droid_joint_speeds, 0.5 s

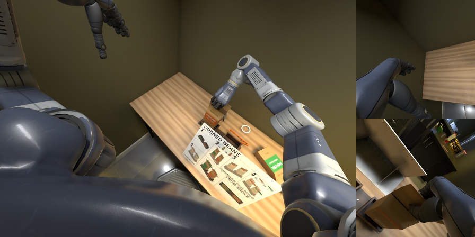R joints 8 73 -72 31 98 -106 -139, 532 -78 1070, 5 16 -99, -94 33 1, 0, tips 16 40 124, 22 51 126, 4 49 124, -12 46 121, -28 49 109. L joints 69 96 -31 107 89 -115 36, 386 303 1430, 0 0 -100, -100 0 0, 96, tips 15 12 123, 21 -106 124, 4 -106 125, -12 -107 122, -28 -104 102. Torso joints 776. Base. Head 17 61. Camera 98 22 1620, 47 15 -87, 30 -95 0

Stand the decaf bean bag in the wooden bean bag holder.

[-0.06, -0.02, 0.00, -0.13, -0.02, 0.02, -0.09, 1.00, 0.002, 0.000, 0.000, 0.000, 0.000, 0.000, 0.000, 0.000, 0.000, -0.001, 0.003, 0.001, 0.000, 0.000, 0.000, -0.01, 0.00, -0.02, -0.02, -0.02, 0.01, -0.02, 0.00, 0.000, 0.000, 0.000, 0.000, 0.000, 0.000, 0.000, 0.000, 0.000, 0.000, 0.000, 0.000, 0.000, 0.000, 0.000, -0.001, 0.000, 0.000, -0.002, 0.00, 0.00]
